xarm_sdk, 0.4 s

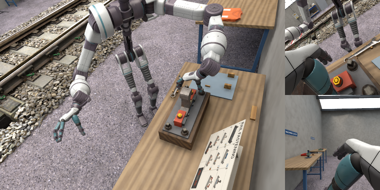R 613 -670 274, 77 -22 -60, 21 -79 57, 119, tips 21 -14 152, 30 130 154, 6 130 155. L 653 133 215, 0 0 -100, 82 57 0, 119, tips 21 14 152, 30 -129 154, 6 -130 154. Base. Camera 1362 -418 1112, -67 20 -71, 44 88 -17
right.set_servo_cartesian([613.3, -669.8, 273.6, 136.3, -34.2, 43.4])
right.set_gripper_position(850)
right.move_thumb(21.4, -13.6, 151.9)
right.move_index(29.9, 129.6, 153.6)
right.move_middle(5.8, 130.3, 154.5)
left.set_servo_cartesian([652.6, 133.4, 214.7, 180.0, 0.1, 124.4])
left.set_gripper_position(850)
left.move_thumb(21.3, 13.6, 151.9)
left.move_index(30.1, -128.8, 153.6)
left.move_middle(5.7, -129.7, 154.5)
base.move(0.0, 0.0, 0.0)

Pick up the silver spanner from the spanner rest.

right.set_servo_cartesian([612.7, -669.6, 274.1, 136.3, -34.2, 43.4])
right.move_thumb(21.2, -13.5, 151.9)
right.move_index(30.0, 129.5, 153.6)
right.move_middle(5.7, 130.2, 154.5)
left.set_servo_cartesian([600.7, 166.0, 231.1, 178.0, 2.6, 136.5])
left.set_gripper_position(667)
left.move_thumb(21.5, -1.0, 152.9)
left.move_index(30.0, -109.5, 154.8)
left.move_middle(5.7, -114.2, 154.4)
base.move(0.0, 0.1, 0.0)
